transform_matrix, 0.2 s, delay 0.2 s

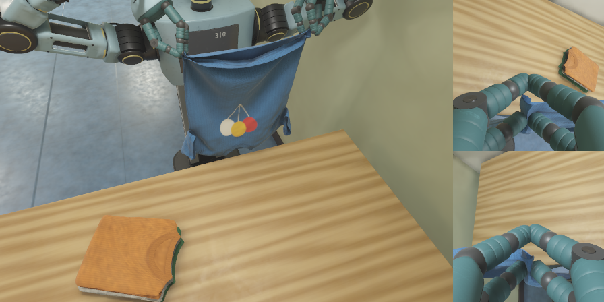R 320 -116 1256, 63 36 -69, 0 -89 -46, 0, tips 19 -3 131, 19 6 133, -19 7 132, -19 -7 132. L 324 206 1256, 63 -36 -69, 0 -88 47, 0, tips 19 4 131, 19 -5 133, -19 -8 129, -19 7 128. Base. Camera 839 -173 1567, -57 19 -80, 30 95 1
right matrix: 0.777 0.003 0.630 0.320 -0.289 -0.887 0.361 -0.116 0.560 -0.462 -0.688 1.256; gripper: 0.000; thumb: 0.019 -0.003 0.131; index: 0.019 0.006 0.133; middle: -0.019 0.007 0.132; ring: -0.019 -0.007 0.132
left matrix: 0.777 0.004 0.630 0.324 0.297 -0.884 -0.361 0.206 0.556 0.467 -0.688 1.256; gripper: 0.000; thumb: 0.019 0.004 0.131; index: 0.019 -0.005 0.133; middle: -0.019 -0.008 0.129; ring: -0.019 0.007 0.128
base: 0.000 0.000 0.000

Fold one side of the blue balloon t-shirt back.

right matrix: 0.819 0.001 0.574 0.322 -0.257 -0.894 0.368 -0.115 0.514 -0.448 -0.732 1.226; thumb: 0.019 0.024 0.112; index: 0.019 -0.036 0.098; middle: -0.019 -0.034 0.099; ring: -0.019 0.035 0.099
left matrix: 0.815 0.003 0.580 0.326 0.262 -0.893 -0.364 0.205 0.517 0.449 -0.728 1.226; thumb: 0.019 -0.023 0.112; index: 0.019 0.036 0.098; middle: -0.019 0.024 0.105; ring: -0.019 -0.024 0.106
